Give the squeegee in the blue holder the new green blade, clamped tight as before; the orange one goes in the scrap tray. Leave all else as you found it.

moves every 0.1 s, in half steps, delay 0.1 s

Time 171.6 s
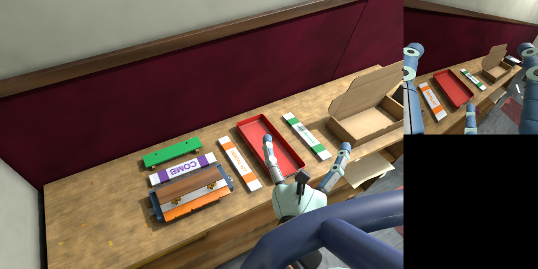C550 R550610325533508594588533466142t500418647i571541647m429541647e598560237

hold
B504499503
B515496512
B529491524
B542488535
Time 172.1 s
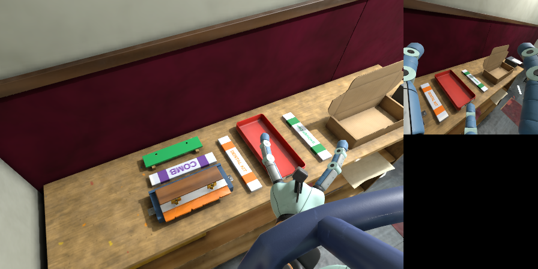C550 R548610329529508595589533470142t500418647i571541647m429541647e600560244

B551486542
B556485546
B556485546
B551486542
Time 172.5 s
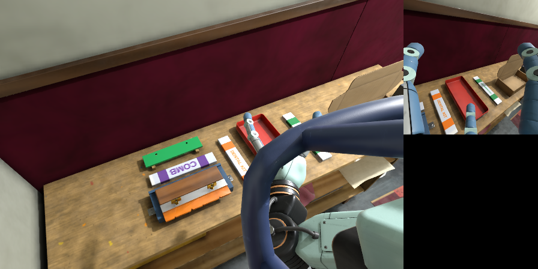C550 R541610346518508598592533480142t500418647i571541647m429541647e602560263

B542489535
B529492525
B515496514
hold
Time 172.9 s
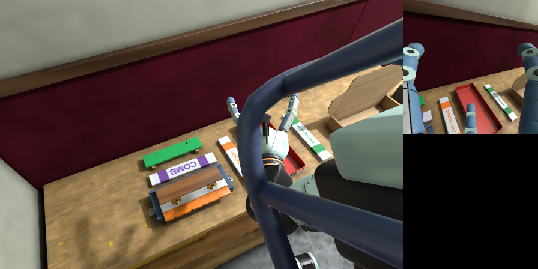C550 R534610359508508599594533489142t500418647i571541647m429541647e603560284

hold
hold
hold
hold
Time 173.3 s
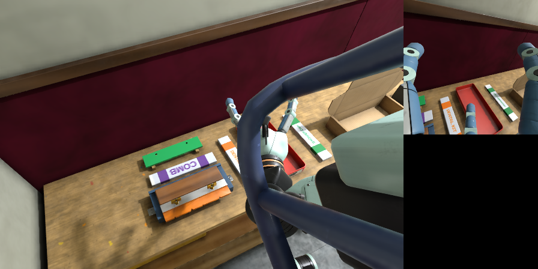C550 R534610358508508599594533490142t500418647i571541647m429541647e603560285

hold
hold
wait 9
R501512503494506513500t500512500i490494500m510494500
R502526504488512525500
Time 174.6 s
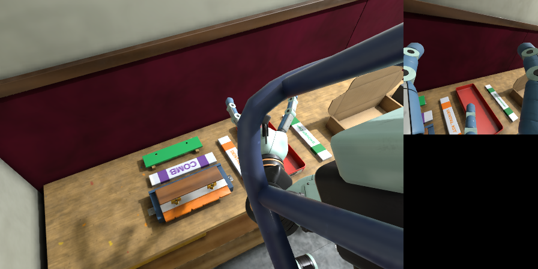C550 R534610358508508599594533490142t500418647i571541647m429541647e603560285

R499530504486516531500t500510499i491495499m509495499
R499530504487518533500t500507499i491495499m509495499
R501530503487518530500t500506500i490495500m510495500
R501528503487518530500t500506500i490494500m510494500
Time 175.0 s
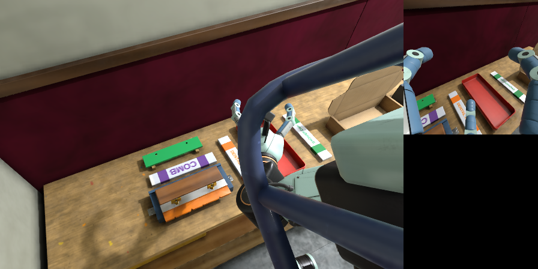C550 R534617359516520597582551476119t500432646i558534647m442534647e598560286

R501528503489520531500t500506500i489494500m511494500
R501528503490520529500t500507500i490494500m510494500
R499528502491520528500t500508500i490494500m510494500
R497528501491522528500t500508500i496497500m504497500
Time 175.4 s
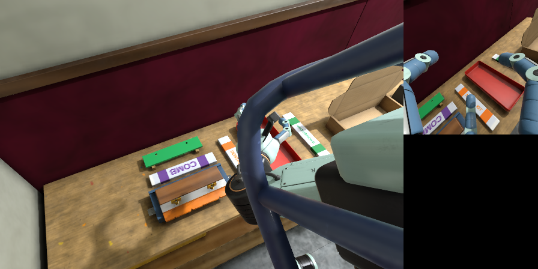C550 R535623360524532592564565460094t500440646i545526647m455526647e594560287

R496526502492522529500t500509500i496497500m504497500
R497526501492522529500t500509500i497498500m503498500
R496526499491524528500t500504500i499500500m501500500
R494526498492524526500t500508499i486492497m514492497
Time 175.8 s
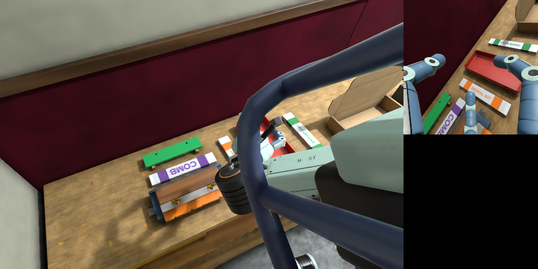C550 R534630360531543585541574447077t500451647i540522647m460522647e589560288

R492526497494524527500t500503500i499500500m501500500
R493526495494526527500t500510499i489494498m511494498
R492526494494526527500t500500501i506503501m494503501
R489524495495524525500
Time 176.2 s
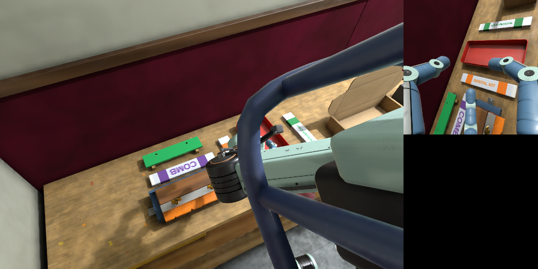C550 R533636359536555576514577438063t500458646i533519646m467519646e584561290

R487522494496526527500
R487520494496526527500t500498500
R485518494495526525500i501501500m499501500
R485516494495526525500
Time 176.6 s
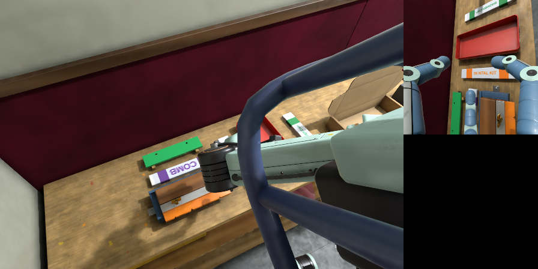C550 R530641357538564566486575436071t500457647i538521646m462521646e581562291

R483516493497526525500
R481514492497528525500
R478512493496528524500
R480510494496528524500
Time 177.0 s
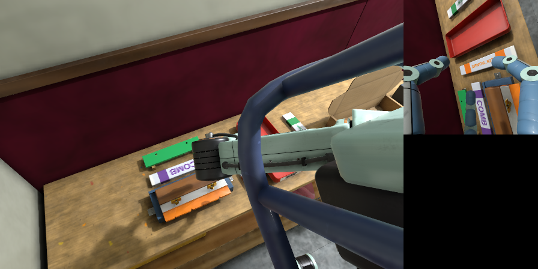C550 R527645355538573557459568440072t500456647i538522646m462522646e577563293

R478510493497528525500
R477508491497528525500
R478508493496528524500
R477510494494528523500
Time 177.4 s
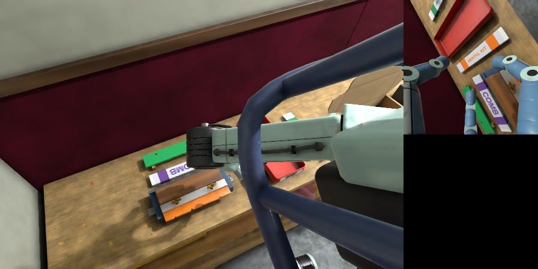C550 R522647353535581547435557450072t500456647i538522646m462522646e575563294

R476512496495530521500
R478512497495530521500
R478512497496530519500
R478510497495530518500
